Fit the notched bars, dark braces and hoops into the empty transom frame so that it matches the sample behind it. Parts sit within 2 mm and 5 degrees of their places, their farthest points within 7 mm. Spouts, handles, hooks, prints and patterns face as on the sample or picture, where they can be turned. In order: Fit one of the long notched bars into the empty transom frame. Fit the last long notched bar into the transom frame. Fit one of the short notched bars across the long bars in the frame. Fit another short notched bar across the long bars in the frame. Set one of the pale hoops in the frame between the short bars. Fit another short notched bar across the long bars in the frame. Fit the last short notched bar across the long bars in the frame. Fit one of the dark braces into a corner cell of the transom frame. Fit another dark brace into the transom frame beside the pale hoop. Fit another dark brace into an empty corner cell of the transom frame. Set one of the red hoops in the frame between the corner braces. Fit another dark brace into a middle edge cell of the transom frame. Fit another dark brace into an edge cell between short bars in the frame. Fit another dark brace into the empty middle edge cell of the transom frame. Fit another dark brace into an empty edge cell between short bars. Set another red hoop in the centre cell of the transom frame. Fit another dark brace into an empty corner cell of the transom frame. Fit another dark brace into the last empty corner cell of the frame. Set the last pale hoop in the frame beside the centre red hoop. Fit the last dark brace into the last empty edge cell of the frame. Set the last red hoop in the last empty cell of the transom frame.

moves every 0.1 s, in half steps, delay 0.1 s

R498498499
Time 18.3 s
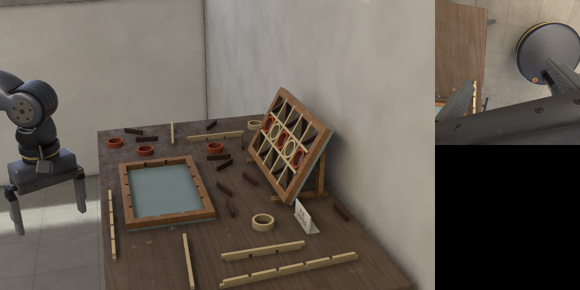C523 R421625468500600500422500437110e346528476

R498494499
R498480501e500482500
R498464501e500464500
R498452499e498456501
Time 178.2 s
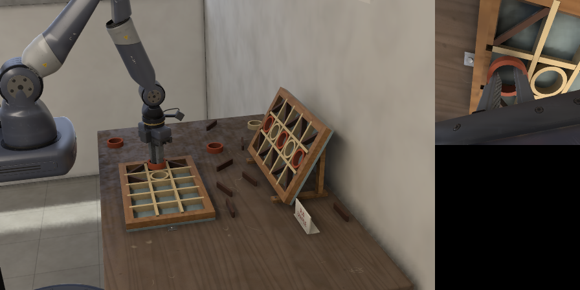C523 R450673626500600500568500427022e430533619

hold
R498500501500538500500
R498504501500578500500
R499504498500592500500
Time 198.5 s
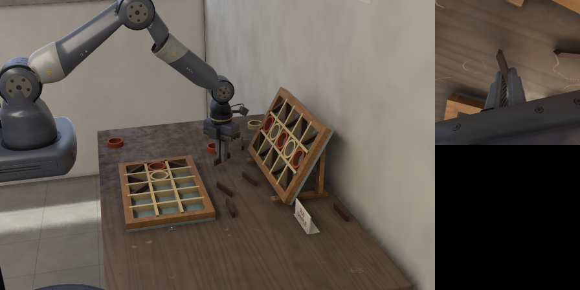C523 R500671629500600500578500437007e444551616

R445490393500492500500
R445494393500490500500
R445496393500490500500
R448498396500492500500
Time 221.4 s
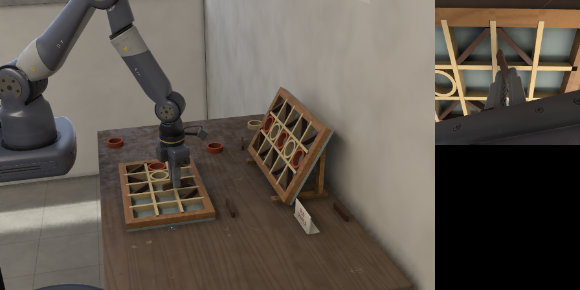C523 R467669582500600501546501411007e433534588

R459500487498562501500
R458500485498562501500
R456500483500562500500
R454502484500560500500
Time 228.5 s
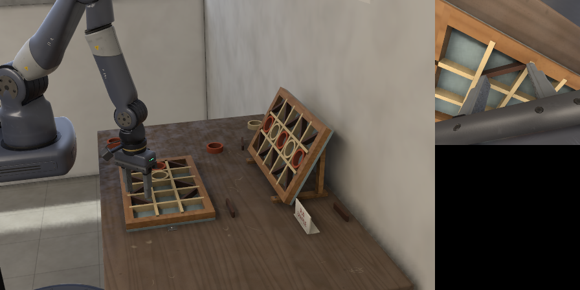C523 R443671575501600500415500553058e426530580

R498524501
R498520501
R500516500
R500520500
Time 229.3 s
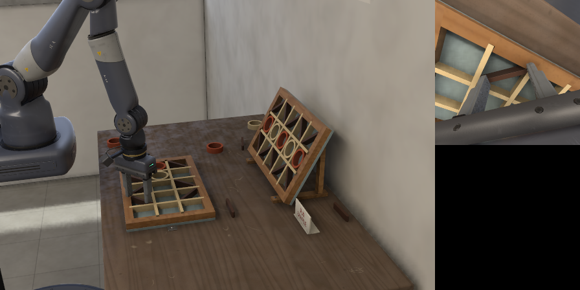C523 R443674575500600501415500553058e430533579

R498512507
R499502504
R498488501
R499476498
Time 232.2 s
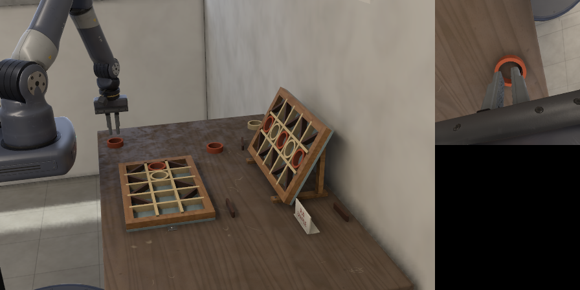C523 R407669680501600499402501479014e395531656

R499502504
hold
hold
hold
hold
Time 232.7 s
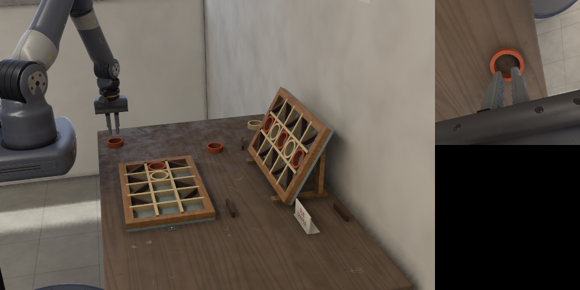C523 R407670683500600500402500478014e395532657

hold
R501498496
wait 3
R499516498500498500500
R499532498
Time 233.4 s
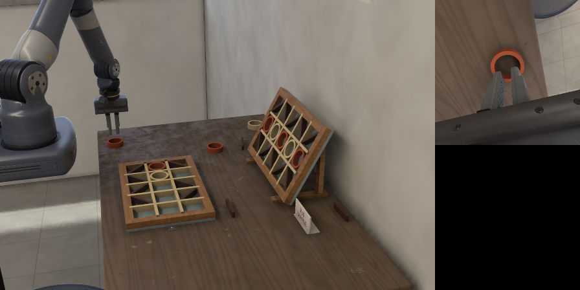C523 R407670683500600500402500478014e395532657

R499538498
R499532496
R499524496
R499516498
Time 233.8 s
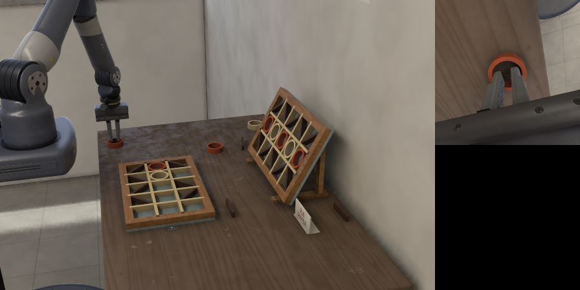C523 R407677682500600500403500477014e397537662

hold
hold
R499500498
hold
R501500498500500500512
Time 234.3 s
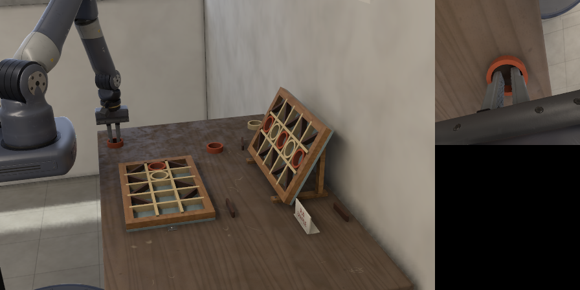C523 R407679682500600500403500477014e398539663

R501498498
R499498498
hold
hold
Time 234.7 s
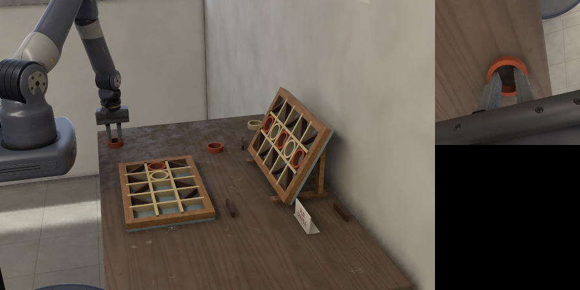C523 R407679682500600500403500477022e398539663

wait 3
R499482498
R502464493
R516458468
R533462439
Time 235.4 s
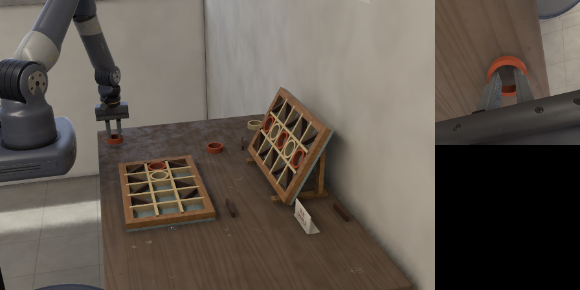C523 R408674681500600500403500477022e397536661

R547474416
R555484399
R557492392
R560494389
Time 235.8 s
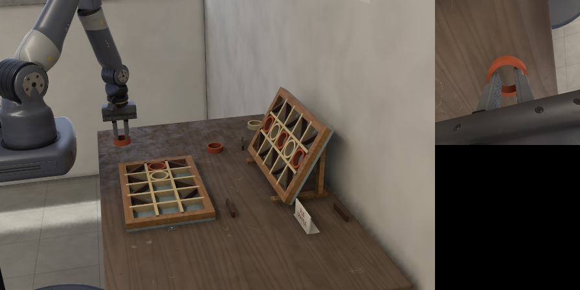C523 R418669662500600500403500477022e405530649

R559494392
R558496390
R560498389
R559498392
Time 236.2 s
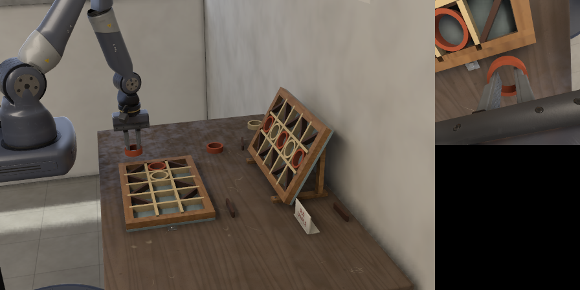C523 R432669639500600500403500477022e417528632

R560498389
R560500389
R560502389
R561502391
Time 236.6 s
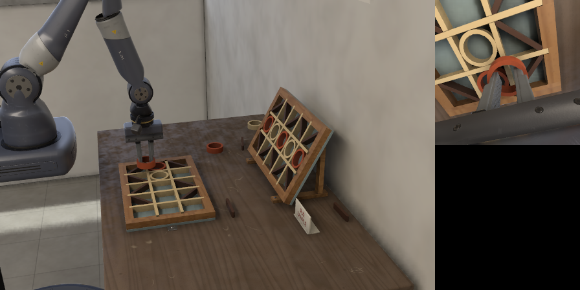C523 R445669616500600500403500477022e426528614

R552502406
R544506421
R530508444
R519508465
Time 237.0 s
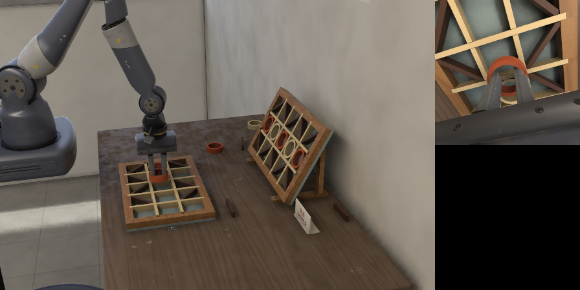C523 R456670597500600500403500477022e430530598

R510506483
hold
hold
hold
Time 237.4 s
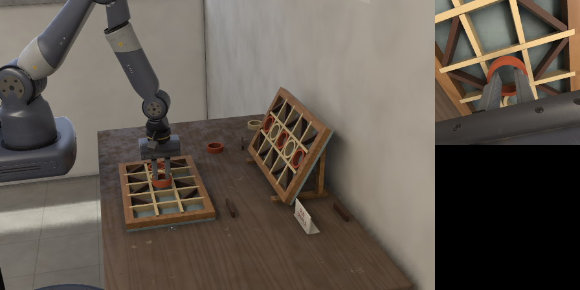C523 R458671593500600500403500477022e432532595

R498498501
hold
R497498503
hold
hold
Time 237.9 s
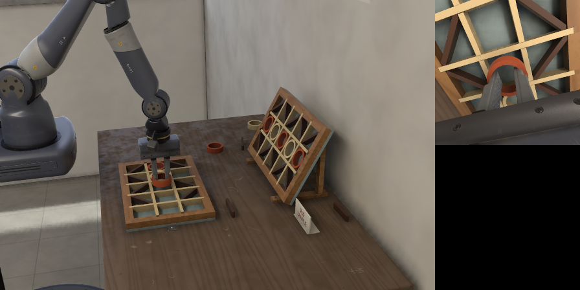C523 R457670594500600500403500477022e431532595

hold
R499506498
R500514500499500498500
R500514500
R498510499
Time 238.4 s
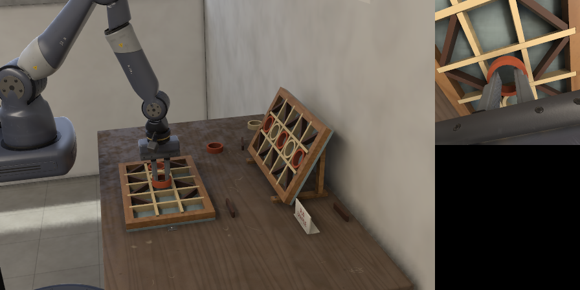C523 R458672594501600499403501477022e433533595

R499504498
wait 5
R499500498
hold
hold
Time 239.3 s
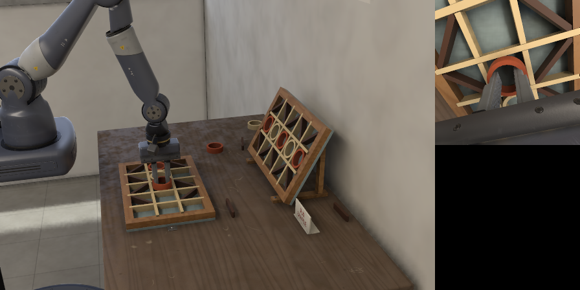C523 R458673594501600499403501477022e434534595

R500502500500462500500
R500504500500422500500
R500504500500408500500
R498504501500408500500
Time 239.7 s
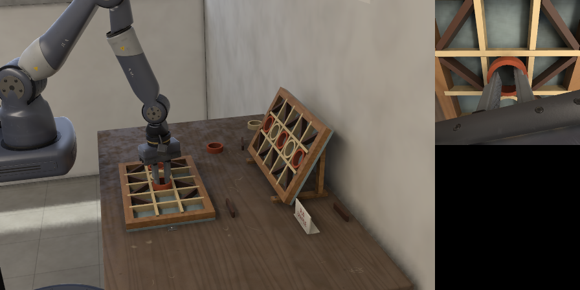C523 R458674594501600500418501443022e434535595

R498504501500408500500
R498504501500408500500
R498506501500406500500
R498506499498406501500
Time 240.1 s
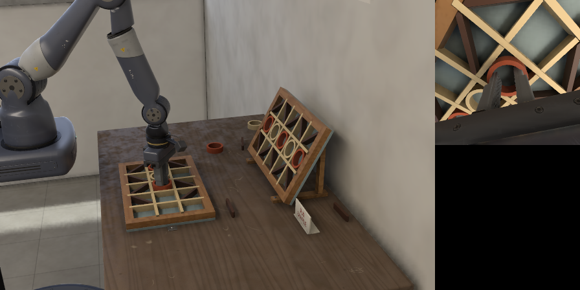C523 R458675594501600500473501404022e435535595

R498504499498406501500
R498504501500406500500
R498504499500406500500
R498504499500406500500
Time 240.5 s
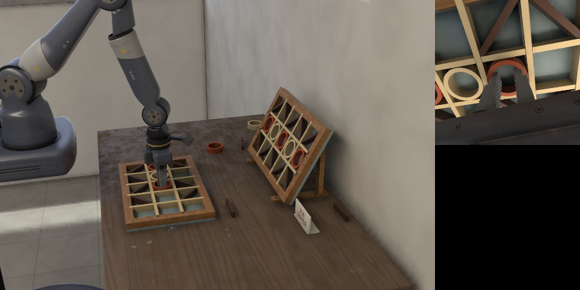C523 R458676594501600500542500409022e435536595

R498504499500406500500
R498506499500406500500
R498506499500406500500
R498504499498414499500
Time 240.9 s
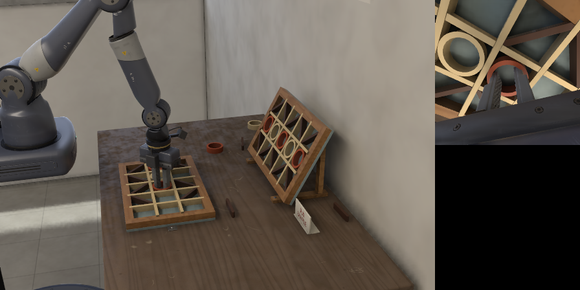C523 R457677594501600501591500458022e436537594

R498506499498446499500
R498508499500480500500
R497508497
hold
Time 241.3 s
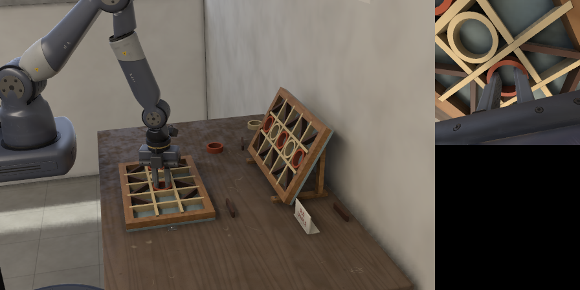C523 R458677594501600501599499489022e437538594

hold
R497504497500500500492
R497500497
hold
hold
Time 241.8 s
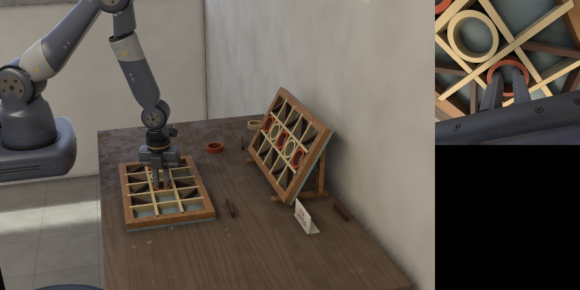C523 R457678594501600501599499489014e436538594

hold
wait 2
R500484500500500500503
R502466499
R520456488500498500500
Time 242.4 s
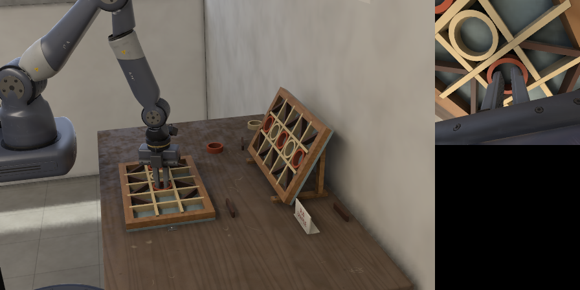C523 R458675594501600501599499489017e436537594

R542456473500494500500
R569466458500488500500
R585480449498482501500
R592490445498478501500
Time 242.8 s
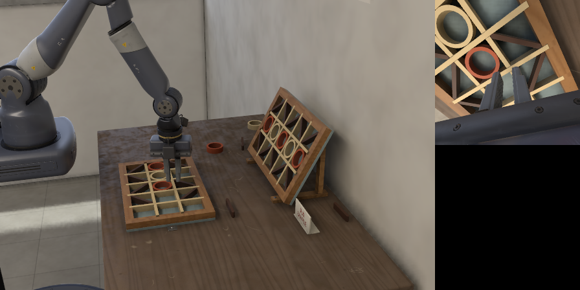C523 R469667587501600501600499496017e432533591

R594494444500478500500
R594500444500478500500
R591504447499478498500
R580506452499482498500
